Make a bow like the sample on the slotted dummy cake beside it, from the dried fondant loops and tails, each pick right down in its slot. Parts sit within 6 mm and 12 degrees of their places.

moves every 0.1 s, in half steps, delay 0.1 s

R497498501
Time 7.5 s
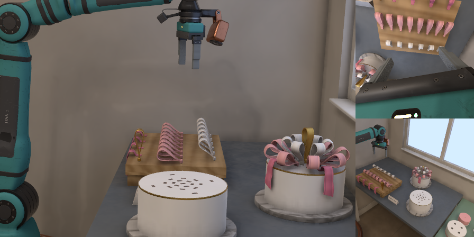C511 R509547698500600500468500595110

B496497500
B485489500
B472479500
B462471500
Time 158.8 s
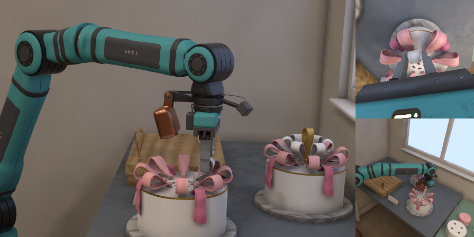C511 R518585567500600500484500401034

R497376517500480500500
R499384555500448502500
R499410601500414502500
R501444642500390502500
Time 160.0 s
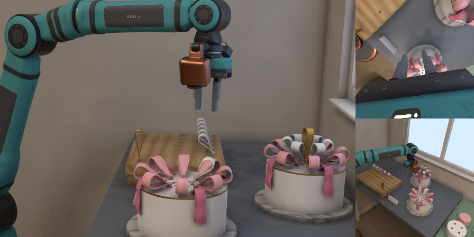C511 R520565622499600497598500478034

R503508667500376500500
R502518666500376498500
R504528665498376498500
R503544659499376497500
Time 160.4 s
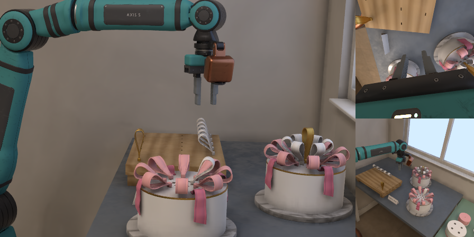C511 R521567649502600496589500546034

R503562651499376497500
R503582627501382499500
R502596602502390499500
R501594565502410499500
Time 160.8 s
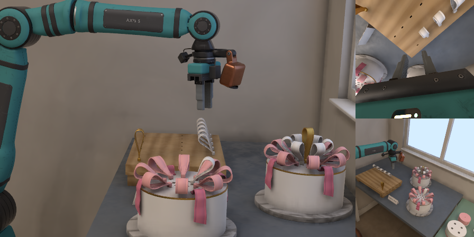C511 R521577673505600497539501592034

R500580538501430497500
R499550516502458498500
R499524506
R498506502
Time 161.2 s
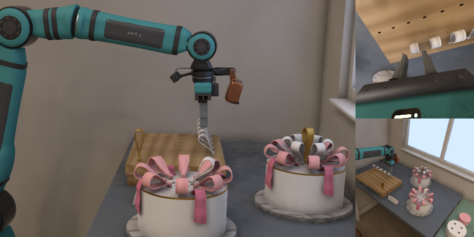C511 R522590679506600500502500600034

hold
hold
R498524500
R498550500
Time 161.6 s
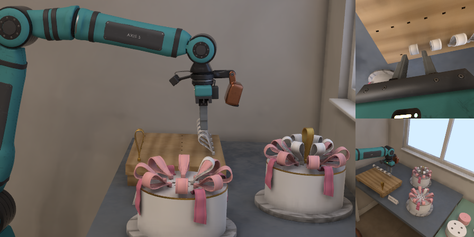C511 R522592679506600500501500600034

R498566500
R498560500
R498538502
hold
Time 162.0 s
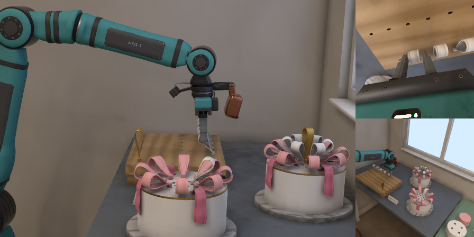C511 R522601679506600500501500600034

R498504502
hold
hold
R498496500500500500497
hold
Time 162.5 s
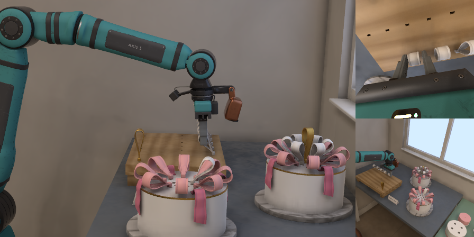C511 R522602679506600500501500600034

R498496500500500500497
hold
R498498502500500500497
hold
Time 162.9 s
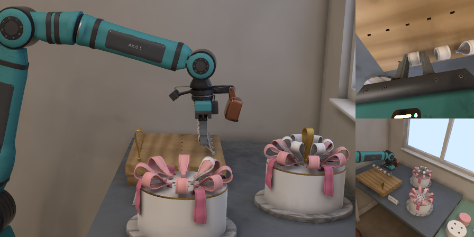C511 R522601679506600500501500600024

R498498502498500500497
hold
R496498500500500500497
hold
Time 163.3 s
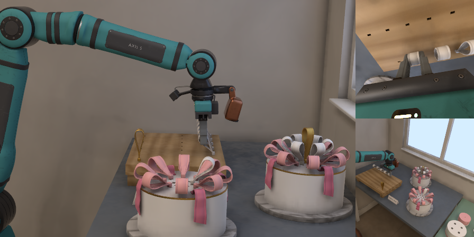C511 R522602679506600500501500600022

R496494500
R496474502500500500497
R494450502
R492420502
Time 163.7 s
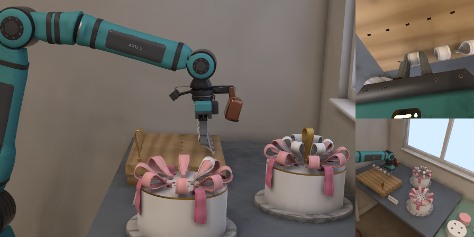C511 R522600679506600500501500600022

R492402498500504500497
R492384484500526500500
R493374462500554500500
R491378426500578502500
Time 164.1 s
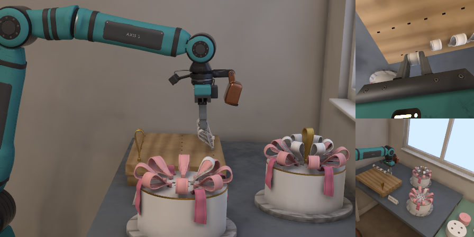C511 R521585678506600500508500600022

R488394391500592502500
R486420361500598502500
R484442343501600502500
R483462335501600502500
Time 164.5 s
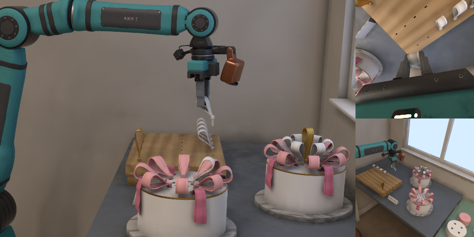C511 R519569661504600498555499584022

R484474331500598503500
R485484330500598503500
R485492329500600503500
R485498329502600501500
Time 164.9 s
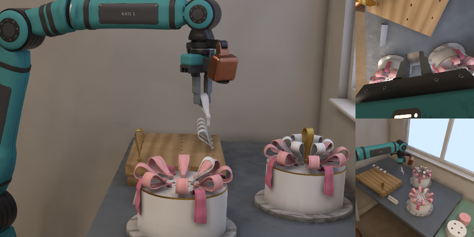C511 R517564634502600498591499542022

R484498329502600501500
R484500328502600500500
R485500330502598500500
R485502339500594500500
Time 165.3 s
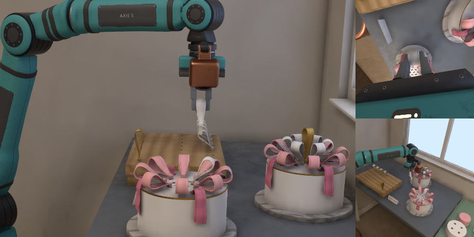C511 R515564606500600499599499488022

R485504352500586500500
R488508382500570500500
R492512413500552500500
R495510449500532500500
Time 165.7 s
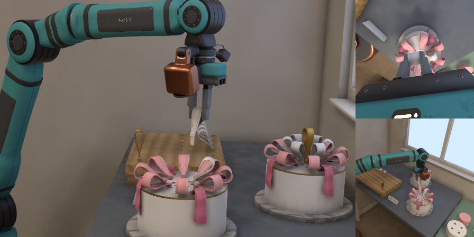C511 R514565583500600500583500445022

hold
hold
hold
hold
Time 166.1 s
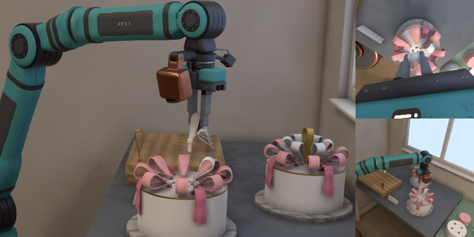C511 R513567579500600500577500436022

hold
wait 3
R498522501
R498548501
R500574503
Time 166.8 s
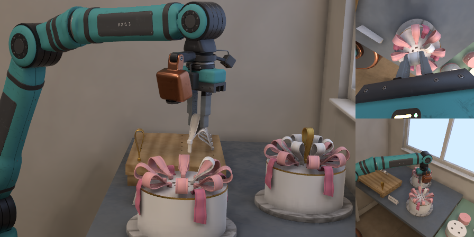C511 R513569579500600500577500436022

R498582504
R497572503
R497556503
R497540500
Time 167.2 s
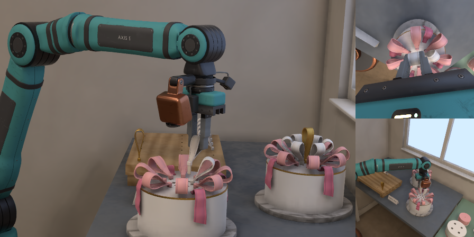C511 R513582579500600500577500436022

R498532501
R498528501
R498526501
R497518503
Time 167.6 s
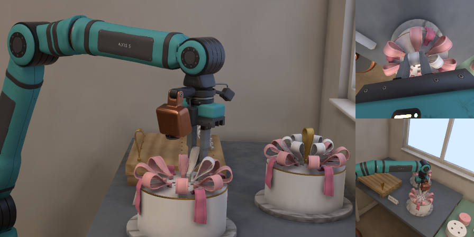C511 R514587579500600500577500436022

hold
hold
hold
R497498500500500500511
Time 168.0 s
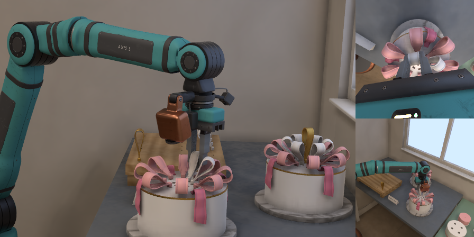C511 R514589579500600499577500436023

hold
hold
hold
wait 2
R497472503
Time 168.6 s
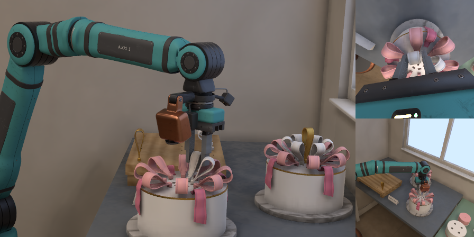C511 R513589579500600500577500436033

R497444503
R497402503500498500500
R499378511500490500500
R502382550500468500500
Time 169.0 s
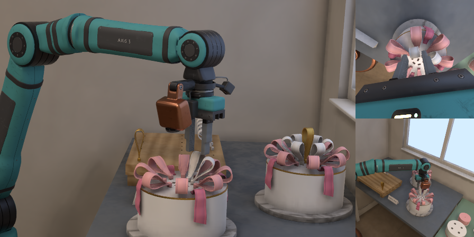C511 R513577579500600500578500437033

R505406599500444500500
R508440641498424501500
R507466663498416501500
R507486669498414501500
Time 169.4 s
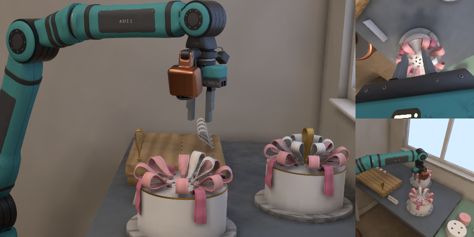C511 R515565601500600499597500474033

R509494672498414501500
R509496674498414498500
R510496674498414498500
R509498672498414498500
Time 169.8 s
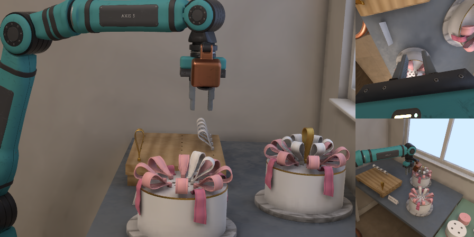C511 R517565625500600497599500516033

R508500674500414500500
R510504674500414500500
R511508674501414498500
R511518673499414497500
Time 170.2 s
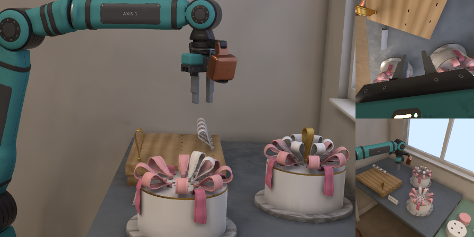C511 R519566656502600497576501565033

R510528670500414497500
R510544665500414497500
R510562657502416499500
R509584634501420497500
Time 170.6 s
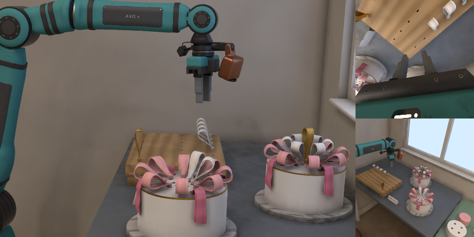C511 R521572679504600497543501590033

R506596606501426497500
R503594569501440497500
R500578537502454498500
R500550516502472500500
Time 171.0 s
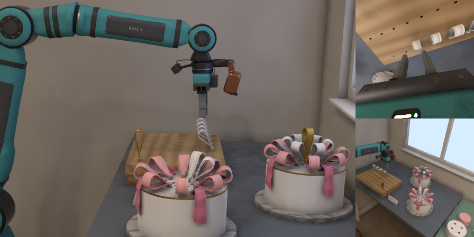C511 R522587693506600499507501600033

hold
hold
hold
hold
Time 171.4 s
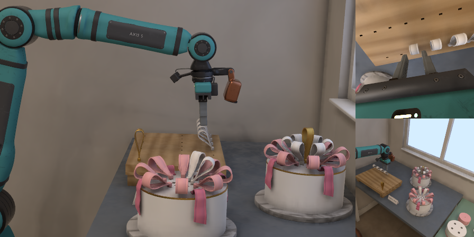C511 R522590693506600500501500600033

R498526500
R498550500
R498566500
R498560502
R496538502
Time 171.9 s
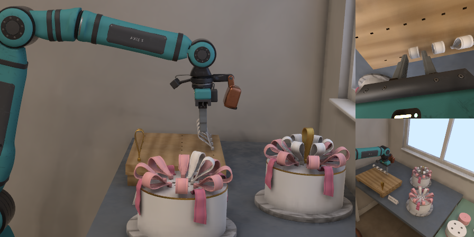C511 R522598693505600500501500600033

hold
R498504500
hold
hold
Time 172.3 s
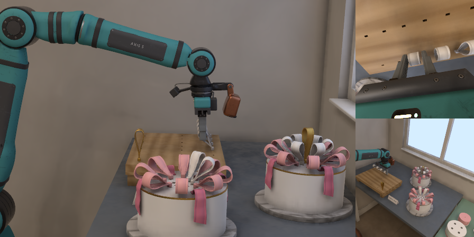C511 R522602693506600500501500600033

hold
R498498502500500498497
hold
R496498502500500500497
R496496500500500500497
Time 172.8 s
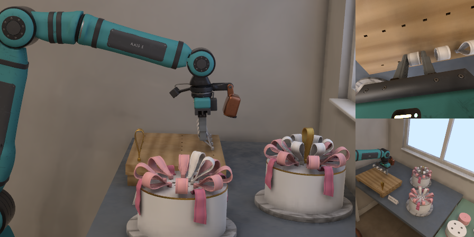C511 R522602693506600500501500600029

hold
R498496500500500500497
hold
R498498502500500500497
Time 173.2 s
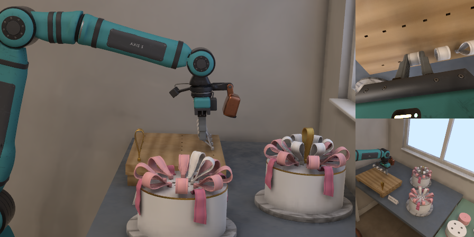C511 R522601693506600500501500600024

hold
R498498502500500500497
hold
R498498500500500500497
R498494500500500500497
